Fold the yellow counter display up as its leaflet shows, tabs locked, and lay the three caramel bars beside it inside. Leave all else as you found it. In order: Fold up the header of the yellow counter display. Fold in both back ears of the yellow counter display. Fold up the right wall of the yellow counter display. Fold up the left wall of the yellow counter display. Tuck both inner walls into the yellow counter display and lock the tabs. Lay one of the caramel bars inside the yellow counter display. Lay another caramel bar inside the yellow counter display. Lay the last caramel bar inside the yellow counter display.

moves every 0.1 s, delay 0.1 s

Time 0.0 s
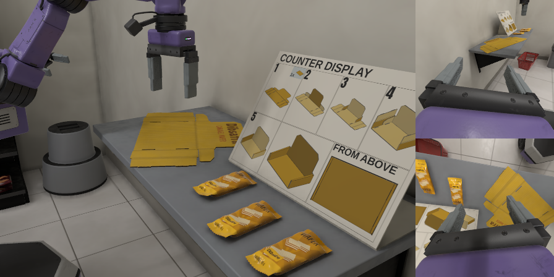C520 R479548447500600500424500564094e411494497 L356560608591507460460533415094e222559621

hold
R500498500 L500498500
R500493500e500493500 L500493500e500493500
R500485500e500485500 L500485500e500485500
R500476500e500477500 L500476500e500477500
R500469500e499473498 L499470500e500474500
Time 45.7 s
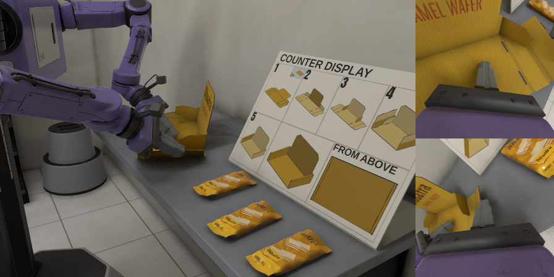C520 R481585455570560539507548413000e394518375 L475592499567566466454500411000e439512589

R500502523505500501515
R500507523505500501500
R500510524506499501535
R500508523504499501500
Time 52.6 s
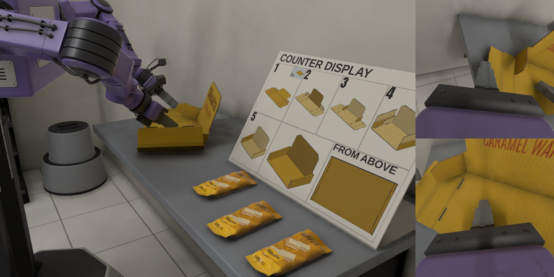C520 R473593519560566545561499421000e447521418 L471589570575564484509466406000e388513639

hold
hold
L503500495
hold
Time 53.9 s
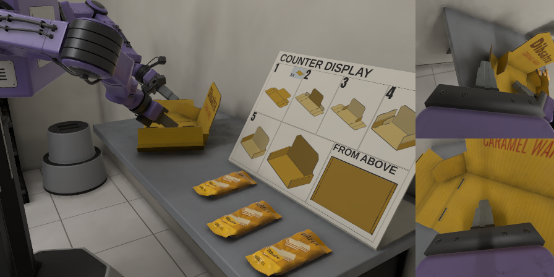C520 R473593519560566545561499421000e447521418 L472584563576558472508448415014e388514639

L504509476496500500528
L504503475498501500540
L504499475503501501540
L504498475507501501524
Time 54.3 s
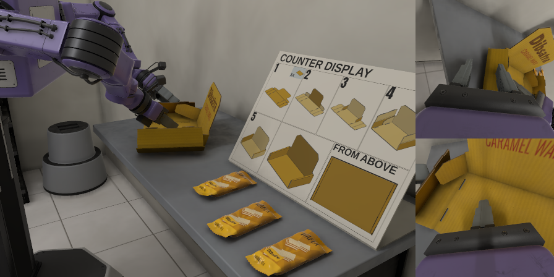C520 R473593519560566545561499421000e447521418 L472586556577557470508445417081e396515636

L503501480
hold
hold
hold
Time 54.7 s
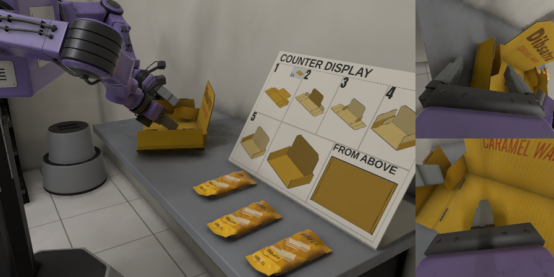C520 R473593519560566546561500421000e447521418 L473586550576559473508450414094e403513633

hold
hold
hold
hold
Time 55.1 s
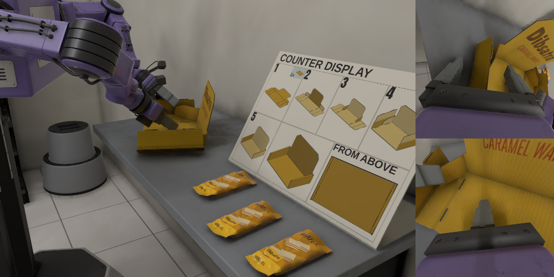C520 R473593519560566545561499421000e447521418 L473586550576559473508450414094e403513633

L503503494503500500500
L503505489506500500500
L504505486
L503503487
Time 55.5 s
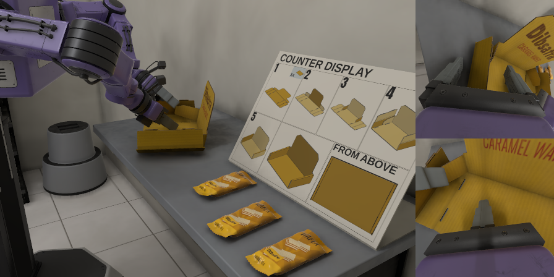C520 R473593519560566545561499421000e447521418 L473586547576560475508454412094e408512630

L503498491500500500500
L503492494498500500500
L503486495496500500500
L503481494493500500500
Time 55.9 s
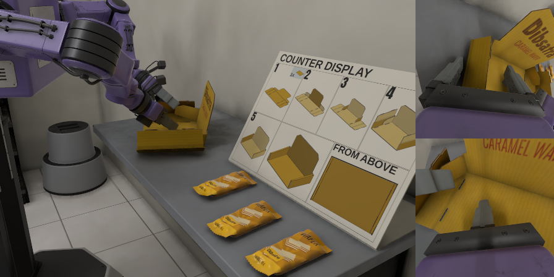C520 R473593519560566545561499421000e447521418 L473584544576560474508453412094e410511629

L503480491491500499500
L503482488489500499500
L503487487489500499500
L503492488488500499478
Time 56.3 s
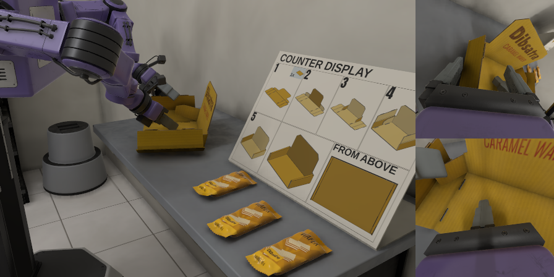C520 R473593519560566545561499421000e447521418 L473578542576556468508443418094e407511631

L503499489490500499500
L503503490491501499500
L503505493
hold
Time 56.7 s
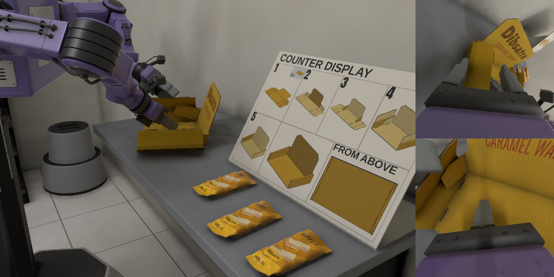C520 R473593519560566545561499421000e447521418 L474576539577552463506436423071e406513631

hold
hold
hold
hold
L503503498494500501500
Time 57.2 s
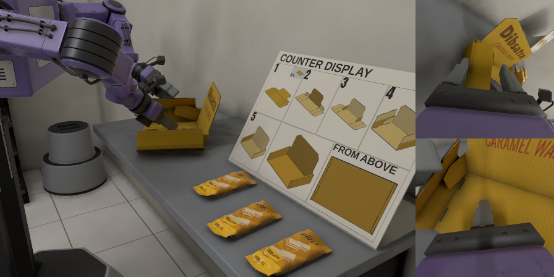C520 R473593519560566545561499421000e447521418 L474576539578551463506435424071e406514631

L503499498489500501500
L503500501485500500500
L503501505485500499485
L502506507491500499500
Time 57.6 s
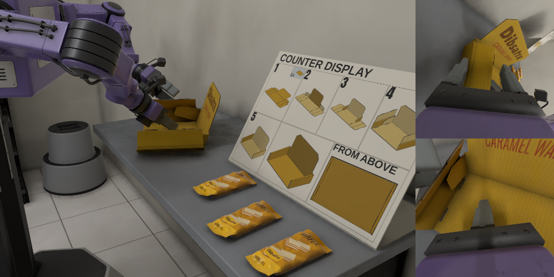C520 R473593519560566545561499421000e447521418 L474576538577548458506429430072e404516633

L501508506499500500474
L502509502509500501500
L502508499517500502495
L502507497521501503500
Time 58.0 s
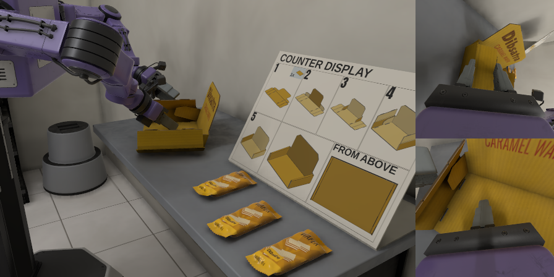C520 R473593519560566545561499421000e447521418 L474577541578546457506427432037e402517634

L502505496523501503500
L502505496524500503500
L502505496525500503500
L502506496525500503500
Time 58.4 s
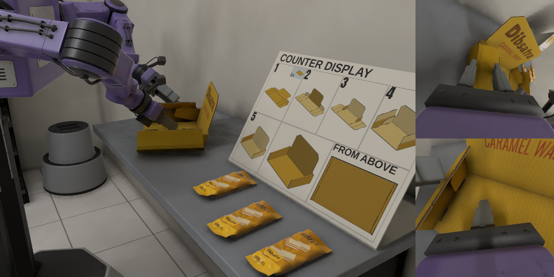C520 R473593519560566545561499421000e447521418 L474578540577556469507444417038e410512629

L503506497524500503500
L502505499517500502500
hold
L502503501
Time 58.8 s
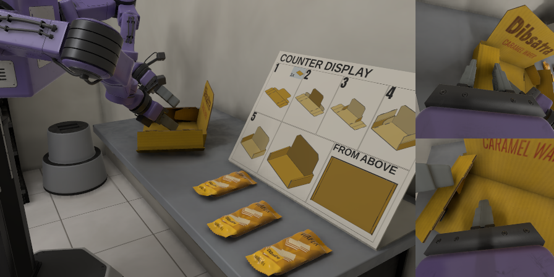C520 R473593519560566545561499421000e447521418 L474579538575564484508468406038e420504619

L502503501501499501500
hold
L502502500
hold
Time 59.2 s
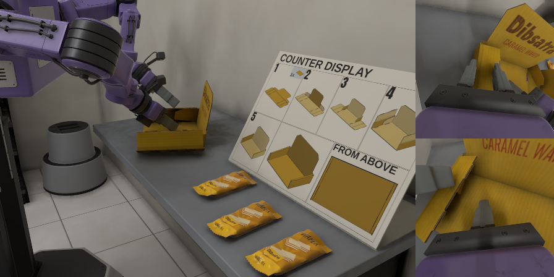C520 R473593519560566545561499421000e447521418 L474580538575564486508470405038e421504618

L502502501501500501504
L503503503503501501500
L503505504504501501504
L503507504505500501500
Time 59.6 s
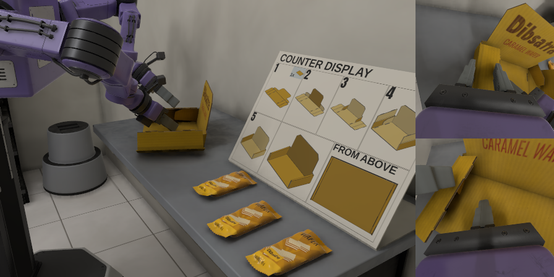C520 R473593519560566545561499421000e447521418 L474580538575565487509471405042e421503618

L502509503504500501500
L502511502
L502513500502500501496
L502514499
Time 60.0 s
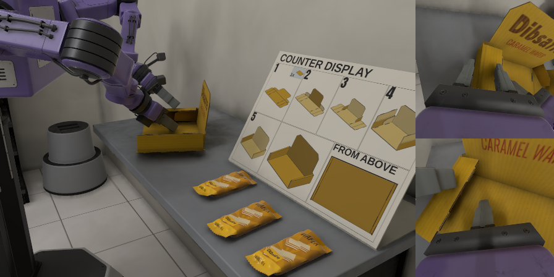C520 R473593519560566545561499421000e447521418 L474581539575566489508475403046e422503617

L502514499503500501496
L502514500506500502500
L502513501509500502500
L502510501508500502500
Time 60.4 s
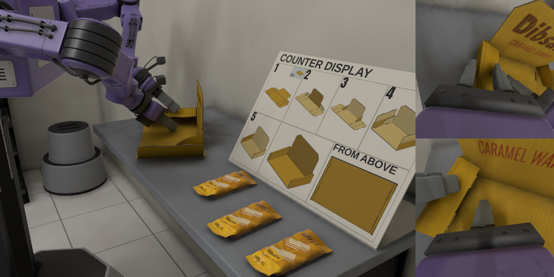C520 R473593519560566545561499421000e447521418 L474585539575566492508479403039e426504613

hold
hold
L502505502
hold
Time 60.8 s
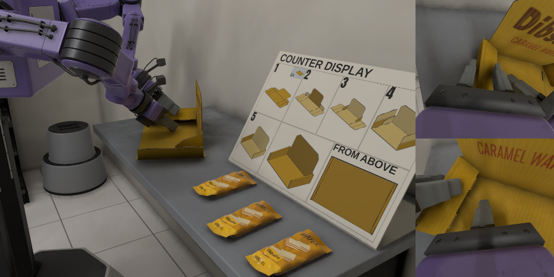C520 R473593519560566545561499421000e447521418 L474586539574567495508483402039e427503612

hold
R502499494499501503500 L502503502
R503486488499502503514 L502501502
R507474473499508502507
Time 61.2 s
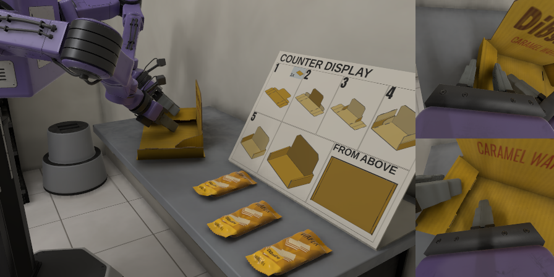C520 R472593518559567545560500420000e446520416 L474586539574567495508484402039e427503612

R509465461499513501510
R510467449499519500500
R511472445499521500515
R513482445498523500500
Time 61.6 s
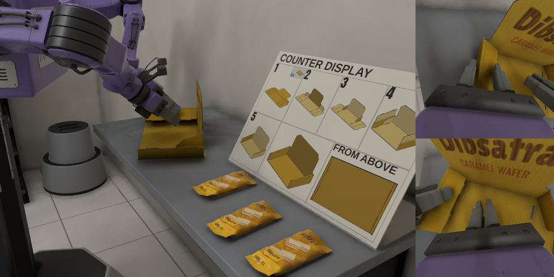C520 R475582505564568535548500412023e441512406 L475585539574567495508484402038e427503612

R515490446497523499514
R515497448496523499500
R514502451495522499506
R511509460496518499500
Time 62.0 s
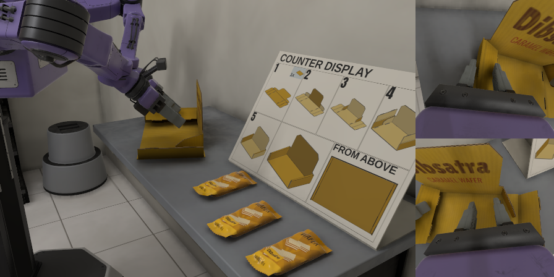C520 R479578489571568518527498404039e437510401 L474585539574567495508484402039e427503612

R509516470496514499500
R505525483
R503529493
R500523503
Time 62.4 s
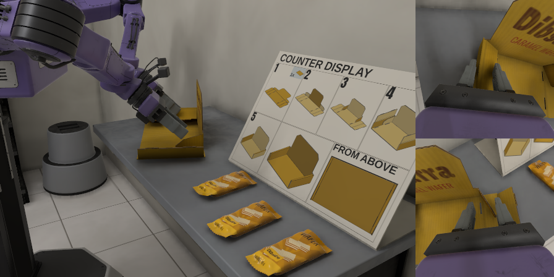C520 R483583477573568502509493401045e436510400 L474585539574567495508484402038e427503612

R499513510500501500500
R498504517
R498501520
R498501523
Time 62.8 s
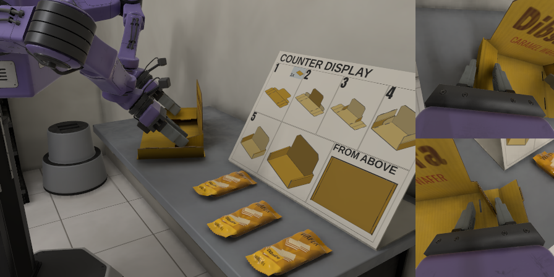C520 R482588480574568501508493401046e441513406 L474585539574567495508484402038e427503612

R498501523
R499500517
R500500509
hold
